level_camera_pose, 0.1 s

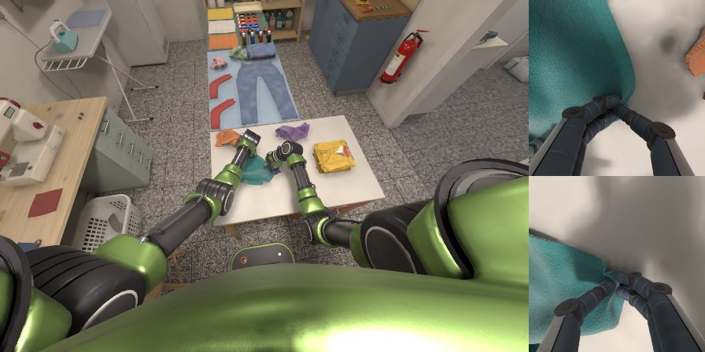R 48 858 470, -1 100 2, 97 2 -25, 0, tips 0 -10 145, 12 6 147, -12 5 146. L -66 858 577, 5 100 1, -21 0 98, 0, tips 0 4 144, 12 -4 146, -12 -5 147. Base. Head -9 63. Camera 1697, 0 89 45, 100 0 0
R512714367499600502597502475000t500500500i500500500m500500500 L483714394505600501479500598000t500500500i500500500m500500500 B500500500 E500500

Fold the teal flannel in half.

R512715367499600501597502475000t500527484i500477488m500480489 L483716394505600501479500598000t500477485i500519489m500521488
